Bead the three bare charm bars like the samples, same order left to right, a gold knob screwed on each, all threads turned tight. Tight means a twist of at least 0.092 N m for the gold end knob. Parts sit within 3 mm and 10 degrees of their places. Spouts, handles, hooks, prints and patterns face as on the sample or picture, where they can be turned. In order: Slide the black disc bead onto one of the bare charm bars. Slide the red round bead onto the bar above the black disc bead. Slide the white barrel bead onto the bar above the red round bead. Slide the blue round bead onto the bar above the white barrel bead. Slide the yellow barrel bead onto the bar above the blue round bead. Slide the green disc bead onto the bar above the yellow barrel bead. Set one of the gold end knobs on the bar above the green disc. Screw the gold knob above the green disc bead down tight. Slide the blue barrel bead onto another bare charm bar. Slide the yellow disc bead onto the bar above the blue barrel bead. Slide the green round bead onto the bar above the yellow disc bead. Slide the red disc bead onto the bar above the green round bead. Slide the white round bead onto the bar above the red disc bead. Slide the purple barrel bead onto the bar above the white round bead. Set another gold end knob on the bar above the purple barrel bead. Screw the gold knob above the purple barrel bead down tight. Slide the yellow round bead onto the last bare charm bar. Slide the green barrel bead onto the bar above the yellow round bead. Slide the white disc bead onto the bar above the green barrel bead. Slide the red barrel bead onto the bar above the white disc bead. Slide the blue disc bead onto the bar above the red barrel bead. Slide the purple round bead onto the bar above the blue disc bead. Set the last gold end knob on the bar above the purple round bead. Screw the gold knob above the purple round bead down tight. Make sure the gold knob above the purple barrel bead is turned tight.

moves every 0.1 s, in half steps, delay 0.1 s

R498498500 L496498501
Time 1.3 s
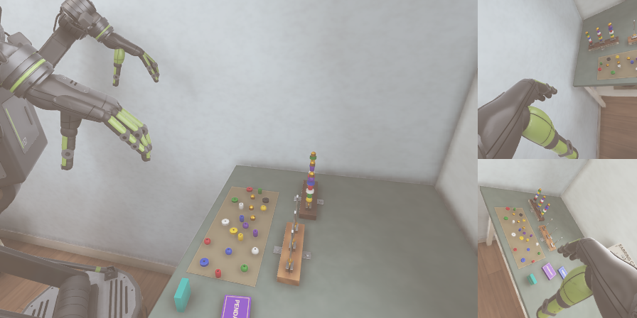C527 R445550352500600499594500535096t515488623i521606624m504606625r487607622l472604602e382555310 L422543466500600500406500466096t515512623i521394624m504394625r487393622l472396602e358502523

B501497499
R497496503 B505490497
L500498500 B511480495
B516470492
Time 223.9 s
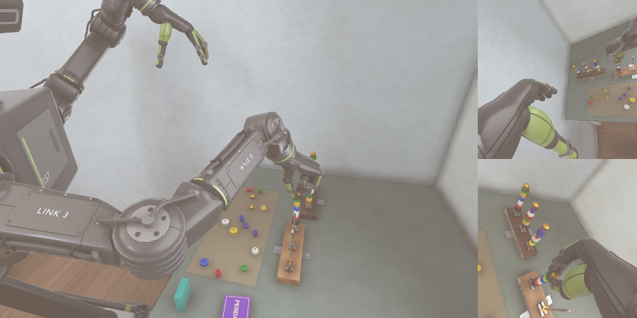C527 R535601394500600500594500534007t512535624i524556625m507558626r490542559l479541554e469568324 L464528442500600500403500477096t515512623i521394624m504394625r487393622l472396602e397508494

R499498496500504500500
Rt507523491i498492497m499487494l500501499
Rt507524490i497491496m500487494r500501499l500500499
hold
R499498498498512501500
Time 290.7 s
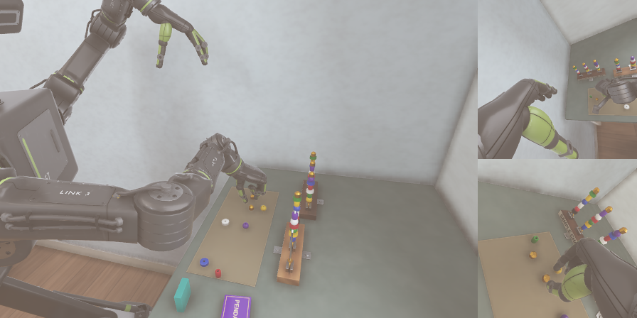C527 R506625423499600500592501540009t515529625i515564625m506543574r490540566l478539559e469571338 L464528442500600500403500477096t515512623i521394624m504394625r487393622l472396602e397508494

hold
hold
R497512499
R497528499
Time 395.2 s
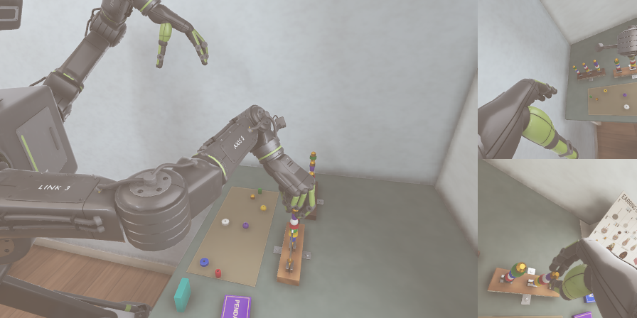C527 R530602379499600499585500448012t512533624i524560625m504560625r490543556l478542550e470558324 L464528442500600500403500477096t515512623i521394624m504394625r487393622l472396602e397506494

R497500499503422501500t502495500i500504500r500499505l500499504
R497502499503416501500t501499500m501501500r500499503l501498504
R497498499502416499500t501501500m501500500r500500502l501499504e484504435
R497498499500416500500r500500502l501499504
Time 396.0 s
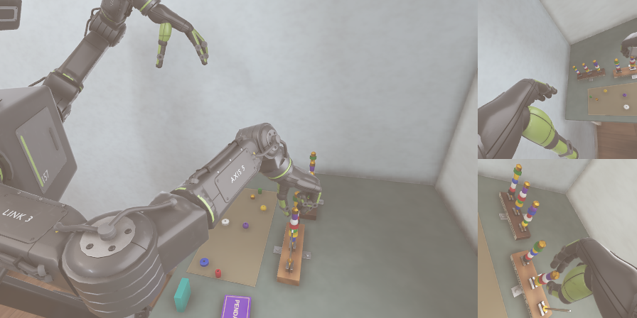C527 R530602379499600500592501540022t515528624i523565625m506565625r490541563l479539559e466560305 L464528441500600500403500477096t515512623i521394624m504394625r487393622l472396602e397507494

Rr500500502
Rt500506500i500497500m500495500r500499502
R497498497
R499498496t500506500i500497500m500495500
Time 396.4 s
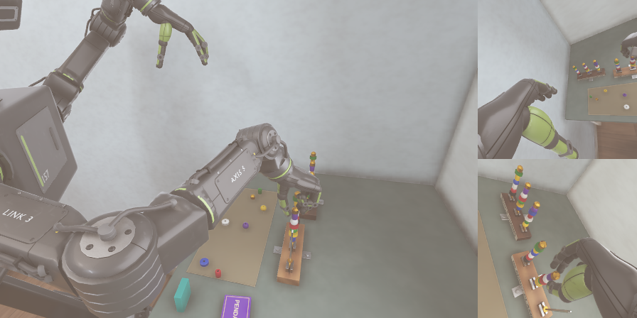C527 R530602379499600500592501539015t515532625i524563625m506561625r490540566l479539559e466560305 L464528442500600500403500477096t515512623i521394624m504394625r487393622l472396602e397507494

Rt500505500i500496501m500495500
Rt500505500m500495500
Rt500500499i500495500m500498500
Rt500500499i500493499m500500499
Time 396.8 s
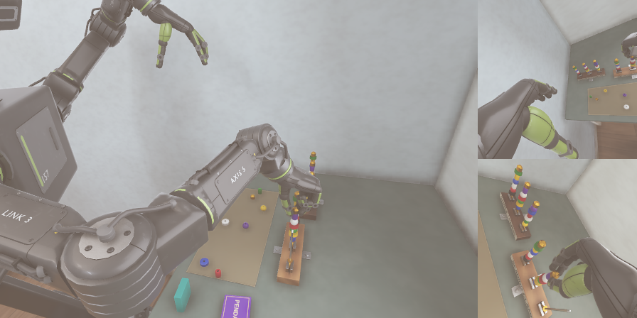C527 R530602378499600500592501539009t515534625i524559626m506558626r490540566l479539559e466560305 L464528442500600500403500477096t515512623i521394624m504394625r487393622l472396602e397507494

Rt500503499i500498499m500498499
Rt501515496i499495498m500493497r500501499l500500499
Rt502523492i498492497m499490496r500500497l501500497
Rt502523492i498491497m499490496
Rr500500497l501501497
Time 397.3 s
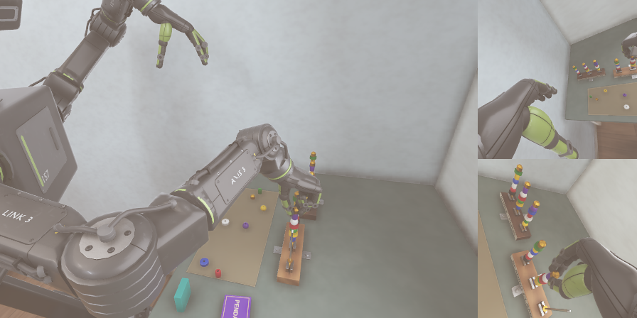C527 R530602378499600500592501539006t515536624i524557625m506557625r490540564l479539557e466560305 L464528442500600500403500477096t515512623i521394624m504394625r487393622l472396602e397507494

R498496501500512500500i498491496r500500497l501501497
R498496501500534500500m500490495r500500497
R498496501499550498500t503520492r500500497l500500498
R500496500499556498500r500500497l500500498e510490533
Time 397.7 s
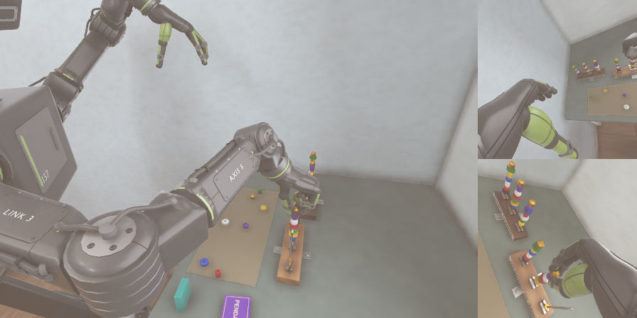C527 R530602379499600500597501524005t513537624i524557625m506557626r490540560l479540554e467560308 L464528442500600500403500477096t515512623i521394624m504394625r487393622l472396602e397507494

R499496498500544500500l500500498
R499496498500522500500t507523491i498491497m500487494r500501498l500501498
Rt508526489i497490496m499486493
Rt509529488i497489496m499484492
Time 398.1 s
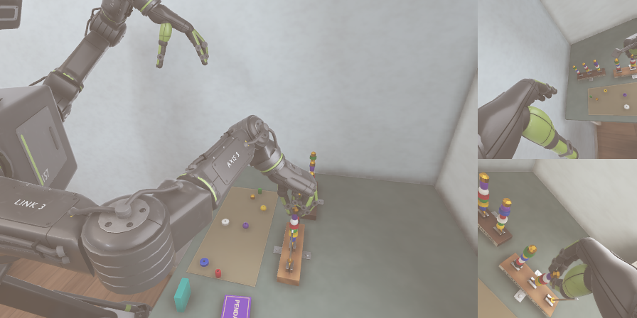C527 R530602379499600500600501498005t511537624i524556625m507558626r491540558l479540552e468559312 L464528442500600500403500477096t515512623i521394624m504394625r487393622l472396602e397507494

Rr499501499l500501499
R499496498500508500500t510528487
R499496498500524500500i497488495r499501499
R497496499500528500500
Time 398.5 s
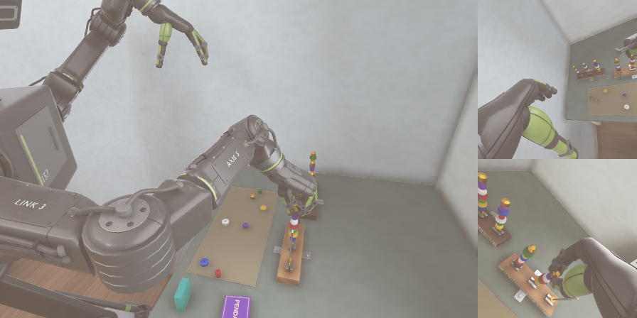C527 R530602379499600500600501494005t511537624i524556625m507558626r490541557l478542551e468559313 L464528442500600500403500477096t515512623i521394624m504394625r487393622l472396602e397507494

Rt511528487r500502499
Ri496484493m499491495
hold
hold
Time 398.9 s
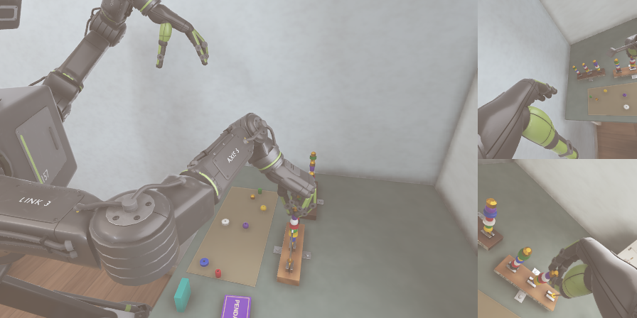C527 R530602378499600500599501484003t513538624i524559626m506553624r490543556l478542551e468559315 L464528441500600500403500477096t515512623i521394624m504394625r487393622l472396602e397507494

Rt505515495i498491497m500496498
Rt501500500i501500500m501500500
Rt500498500i500502500m500502500
Rt500497500i500504500m500504500
Rt501491499i500510499m500512500r500499502l500499501
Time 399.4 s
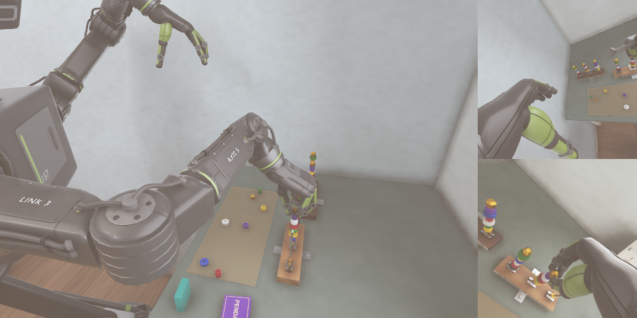C527 R530602378499600500599501484008t513535624i525560626m506555624r490543556l478542551e469558315 L464528441500600500403500477096t515512623i521394624m504394625r487393622l472396602e397507494

Rt502490500i500508500m500514501r500496504l500499503
Ri499504500m500512501r500499505l501498506
Rt501497500m500504501r500499503l500500504
Rt501500500m500499500r500501504l500499502
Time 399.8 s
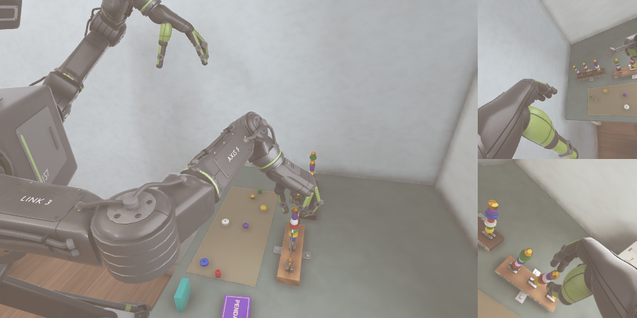C527 R530602379499600500599501484029t514525624i524568626m506569625r490541560l479540555e469558315 L464528442500600500403500477096t515512623i521394624m504394625r487393622l472396602e397507494

Rr500501503l500500502
Rr500501503
Rt500501500r500500502
Rl500500502
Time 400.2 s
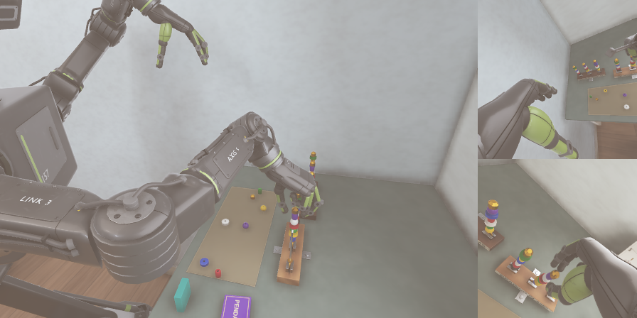C527 R530602379499600500599501484027t515526624i523568626m506568625r490542564l478540557e469558315 L464528442500600500403500477096t515512623i521394624m504394625r487393622l472396602e397507494

R499498498500496500500t500503500i500498500m500499500r500499502l501499502
R499498498500490500500t501511497i499493498m500495498r500499500l501500500
R497498499500474500500t500504499i500497499m500498499r500499501l501500501
R497498499500452500500t501511497i500494498m500494498r500500498l500500499
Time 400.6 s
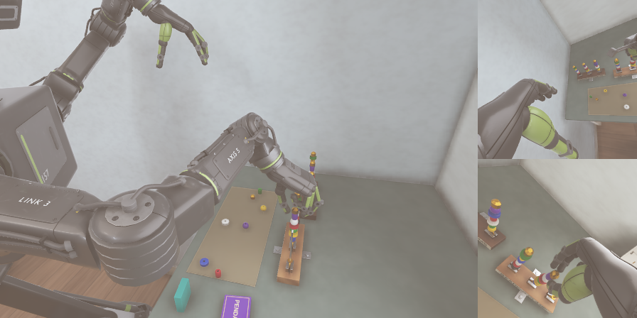C527 R530602379499600500600501494016t516533623i523563624m506564624r490541565l479539559e468559313 L464528442500600500403500477096t515512623i521394624m504394625r487393622l472396602e397507494

R497498499500438500500t500499501i500501501m500501501r500500501l500500501
R497498499502434499500t500506499i500498500m500498500r500500498l500500498e488504462
R499498498502450499500t499493502i500504501m500503502r500500501l500500501
R499496498502476499500
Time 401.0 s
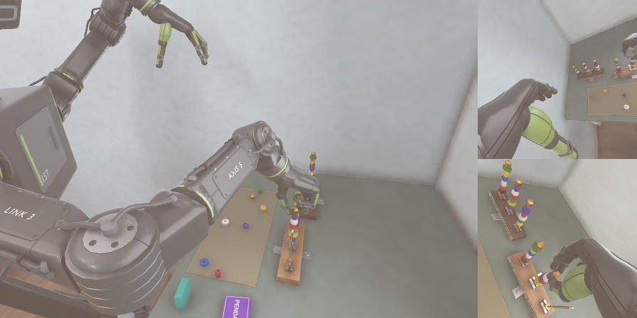C527 R530602378499600500593501537014t516534623i523562625m506563624r490540564l479539558e466560305 L464528441500600500403500477096t515512623i521394624m504394625r487393622l472396602e397507494

Rt499492502
R498498501t500497500
hold
Rt500507500i500496500m500495500
R497498499498500501500t500505500
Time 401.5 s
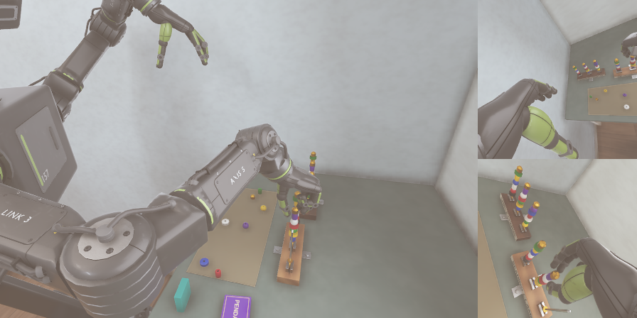C527 R530602379499600501592500539023t515528624i523565625m506565625r490541566l478539559e466560305 L464528442500600500403500477096t515512623i521394624m504394625r487393622l472396602e397507494

Rt500505500i500496500m500495500
R498498501t500505500i500496500m500495500
Ri500496500m500495500
Rt500504500i500496500m500499500
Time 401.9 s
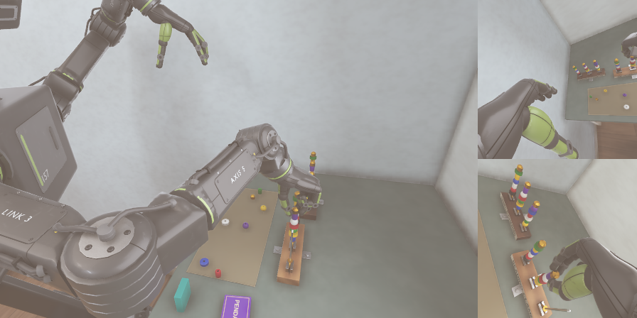C527 R530602379499600500592501540010t515534625i523560625m506559626r490541566l478539559e466560305 L464528442500600500403500477096t515512623i521394624m504394625r487393622l472396602e397507494

Rt500499499i500495500m500500499
Rt501511496i499496498m500494497r500500499l500500499
Rt502521492i498492496m499488495r500500497l501500497
Rt502521492
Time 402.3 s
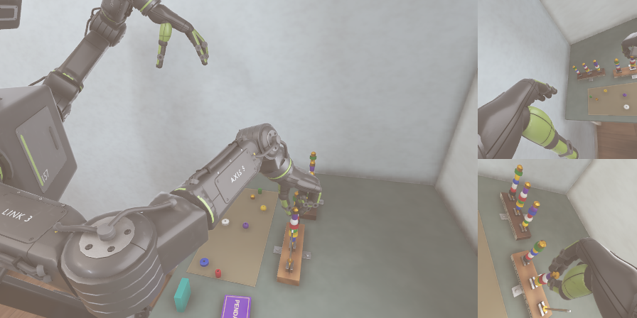C527 R530602379499600500592501539008t515535624i523557625m506558625r490541565l478539559e466560305 L464528442500600500403500477096t515512623i521394624m504394625r487393622l472396602e397507494

Rt502520493r500500497l501501497
Rr500500497l501500498
R498496501499514498500i499492497l500500498
R498496501499536498500r500500497l500500498
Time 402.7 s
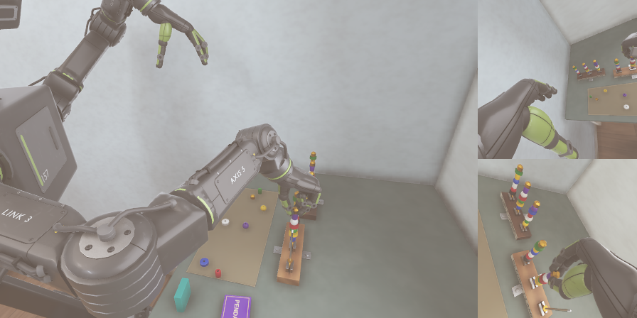C527 R530602379499600500592501538006t515537624i523558625m505556625r490540561l479540555e466560306 L464528442500600500403500477096t515512623i521394624m504394625r487393622l472396602e397507494

R498496501500550500500
R500496500500554500500r500501497l500501498e509490531
R500496500499544498500l500501498
R499496498499522498500t505522491i498492497m500488494
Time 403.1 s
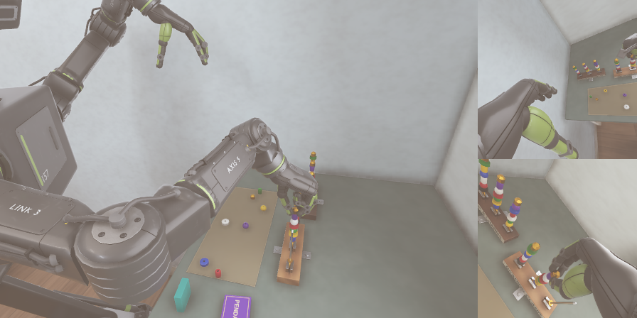C527 R530602379499600500600501504005t512537624i524556624m505557626r490541558l479540553e468558311 L464528442499600500403500477096t515512623i521394624m504394625r487393622l472396602e397507494

Rt507525490i498491497m500487493r499501498l500501499
Rt508527488i497490496m500485492l500501499
hold
R499496498500508500500t509527488i497489495r500501499
R499496498500524500500
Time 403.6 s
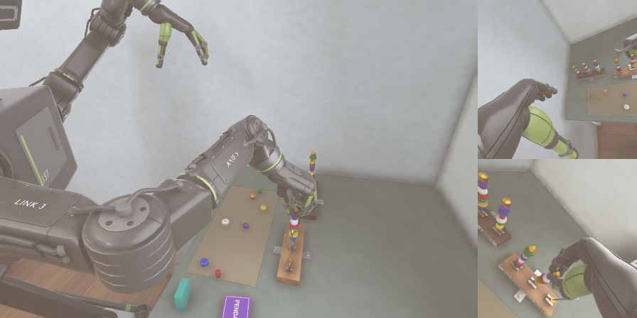C527 R530602379500600499600500498004t512538624i523557625m504556625r490542556l478542551e468558312 L464528442500600500403500477096t515512623i521394624m504394625r487393622l472396602e397507494

R499496498500526500500t506526489m501488494
R500496500
hold
hold
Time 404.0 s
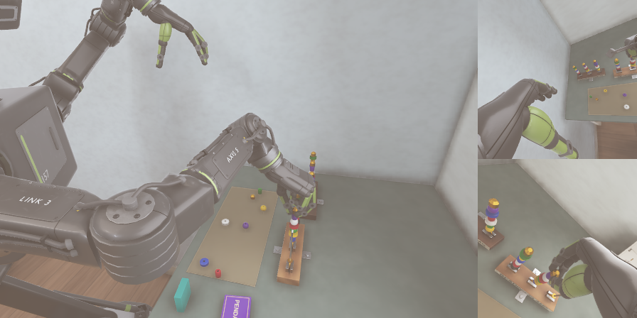C527 R530602379499600499599500485003t514538624i524558625m505554624r490543556l478542551e469558315 L464528442500600500403500477096t515512623i521394624m504394625r487393622l472396602e397507494

R499496503500516500500
R499496503500532500500
R499496503500538500500
R499496503500536500500
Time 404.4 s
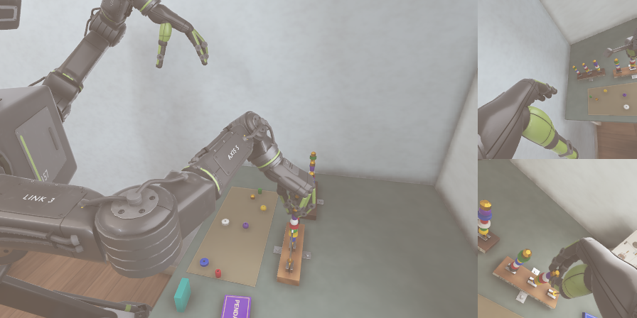C527 R530602379499600500595501470003t514538624i524558625m505554624r490543556l478542551e469559320 L464528442500600500403500477096t515512623i521394624m504394625r487393622l472396602e397507494

R499496503499522498500
hold
hold
R501496502501516502500
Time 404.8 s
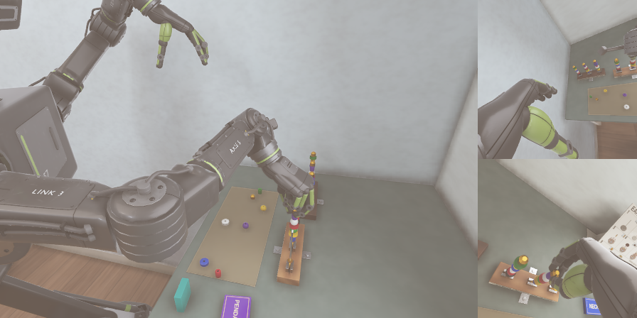C527 R530602379500600499590500457003t514538624i524558625m505554625r490543556l478542551e470559323 L464528442500600500403500477096t515512623i521394624m504394625r487393622l472396602e397507494

R501496502501532502500e503494535
R501496502502534499500
R501496502499530498500
R501496502500518500500
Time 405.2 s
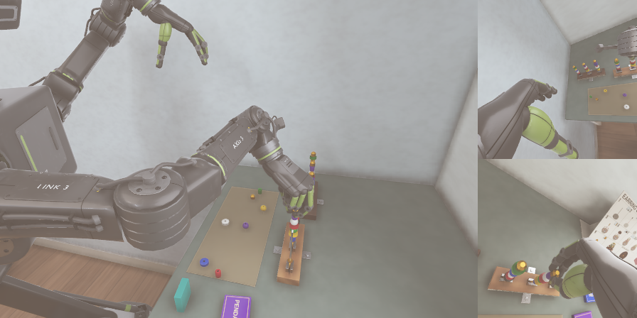C527 R530602379499600500580500439003t513538624i524558625m505555625r490543556l478542551e470558329 L464528442500600500403500477096t515512623i521394624m504394625r487393622l472396602e397507494

hold
hold
R500496500500516500500
R500496500499530498500
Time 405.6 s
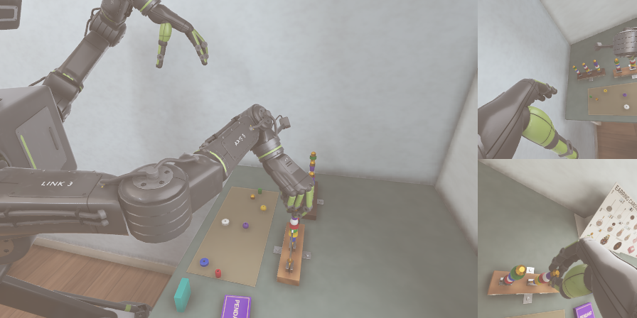C527 R530602379499600499575500434003t513538624i524558625m505555625r490543556l478542551e470558332 L464528442500600500403500477096t515512623i521394624m504394625r487393622l472396602e397507494

R498496501499530498500
R498494501502522499500
hold
R498496501500504500500
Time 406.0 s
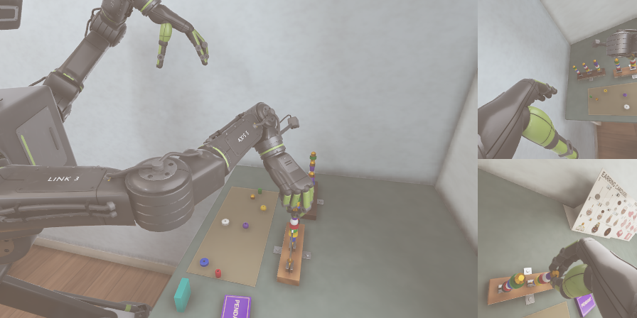C527 R530602379500600499561500421004t511538624i524558625m506555625r490543556l478542551e470558337 L464528442500600500403500477096t515512623i521394624m504394625r487393622l472396602e397507494

hold
hold
Rt506520492i498490496m500492495
Rt502507498i499497499m500497499
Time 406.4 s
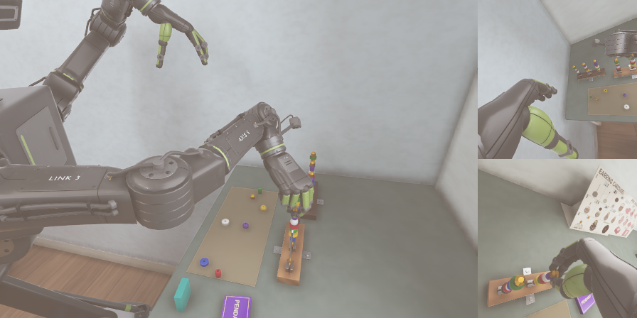C527 R530602379500600499560499420005t512538624i524559625m506555625r490543556l478542551e470558337 L464528442500600500403500477096t515512623i521394624m504394625r487393622l472396602e397507494

Rt500499500i500501500m500501500
Rt500497500i500503500m500503500
Rt500496500i500505500m500505500
Rt502490500i500510500m500511500r500500503l501498502
Rt503491500i500507500m500512500r500499503l501497503
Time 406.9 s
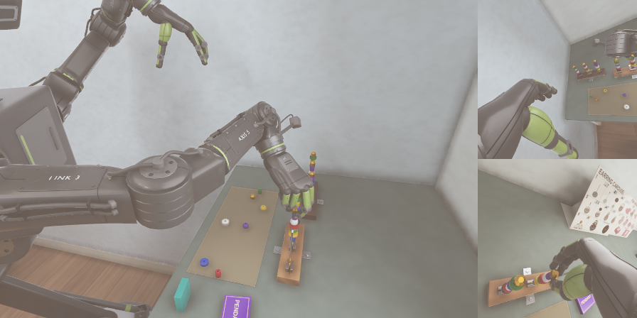C527 R530602379500600499560499420017t512532624i524565625m506562625r490542556l478541551e470558337 L464528442500600500403500477096t515512623i521394624m504394625r487393622l472396602e397507494

Ri500502500r500498507l500499504
R497498499t502498500m500502500r500499504l500499503
Rm500498500
Rr500500502l500500502
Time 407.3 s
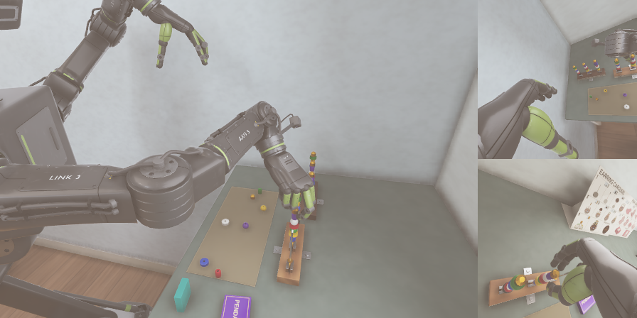C527 R530602379500600499560499420027t515526624i524567625m506569625r490541562l478539556e470558337 L464528442500600500403500477096t515512623i521394624m504394625r487393622l472396602e397507494

Rl501500502
Rr500500502
Rr500500502l501500502
Rr500500502l500500502
R499498498502498499500
R499498498500492500500t501506499i499497499m500497499
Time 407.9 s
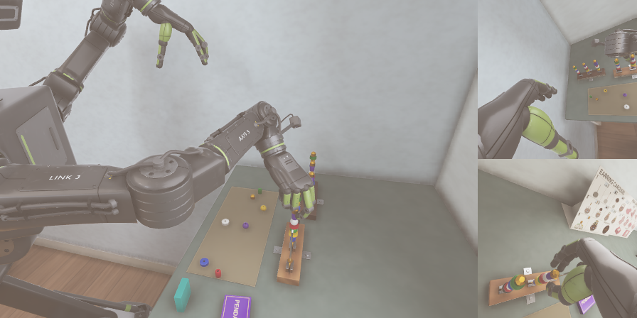C527 R530602379500600499561500421026t515526624i524567625m506567625r490541566l479539559e470558337 L464528442500600500403500477096t515512623i521394624m504394625r487393622l472396602e397507494

R497498497500480500500t500502500i500498500m500498500
R497498499501454502500t501508498i499496499m500496499r500500499l500500499e501496451
R499498498501430502500t500499501i500500501m500500501r500499500l501500500
R499498496500420500500t500507498i500497499m500497499r500500499l500500499
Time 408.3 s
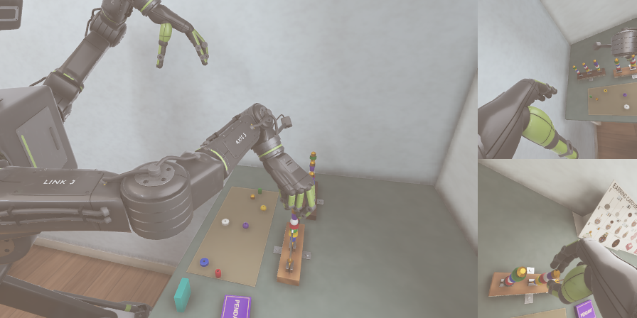C527 R530602379499600499583500444018t516532623i523564625m506564624r490541565l479539559e470558327 L464528442500600500403500477096t515512623i521394624m504394625r487393622l472396602e397507494

R497500497500418500500t499496501i501502500m500501500r500500501l500500501
R497498499501418502500t500497501i500501500m500501500e488498430
R498498501503418501500i500502501m500502501
R497496499503418501500
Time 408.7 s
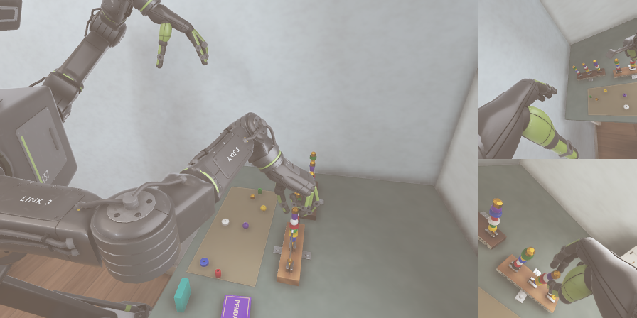C527 R530602379499600499600501503022t515529624i523565625m506565625r490541566l478539560e468558312 L464528442500600500403500477096t515512623i521394624m504394625r487393622l472396602e397507494

R497498499500424500500
R499496498502452499500
hold
R498498501500498500500
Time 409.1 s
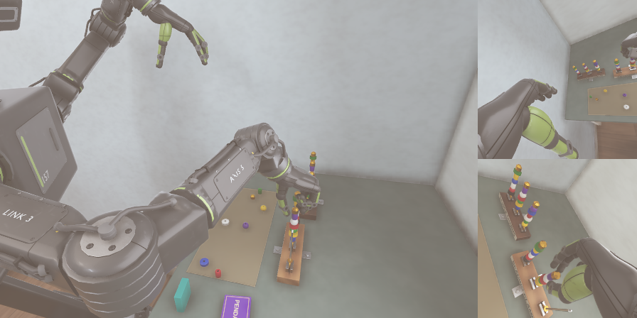C527 R530602379500600500592500539022t515528624i523565625m506565625r490541566l478539560e466560305 L464528441500600500403500477096t515512623i521394624m504394625r487393622l472396602e397507494

hold
R498498501500500500500
hold
R499496498t500506500i500495500m500495500
R499496496
